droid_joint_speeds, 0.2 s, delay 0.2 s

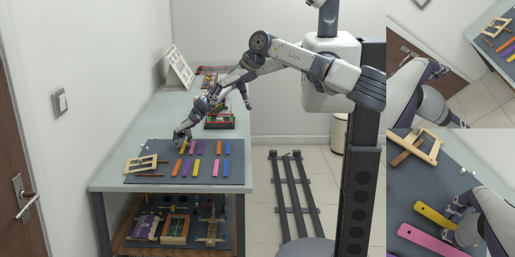R joints 69 21 -95 77 37 -58 72, 647 -50 23, 0 0 -100, 100 6 0, 15, tips 15 31 125, 24 61 126, 6 61 126, -10 40 63, -21 39 57. L joints 67 106 -40 133 94 -73 33, 374 388 368, 0 0 -100, -100 0 0, 96, tips 15 12 123, 21 -106 124, 4 -106 125, -13 -107 122, -28 -104 102. Torso joints 747. Base. Camera 236 1556 761, 20 -91 -37, -98 -20 -6

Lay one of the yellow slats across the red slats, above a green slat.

[0.05, 0.04, 0.03, 0.09, 0.05, -0.07, -0.02, 1.00, 0.000, 0.000, 0.000, 0.000, 0.000, 0.000, 0.000, 0.000, 0.000, 0.000, 0.000, 0.000, 0.000, 0.000, 0.000, 0.00, 0.00, 0.00, 0.00, 0.00, 0.00, 0.00, 0.00, 0.000, 0.000, 0.000, 0.000, 0.000, 0.000, 0.000, 0.000, 0.000, 0.000, 0.000, 0.000, 0.000, 0.000, 0.000, 0.000, 0.000, 0.000, 0.00]
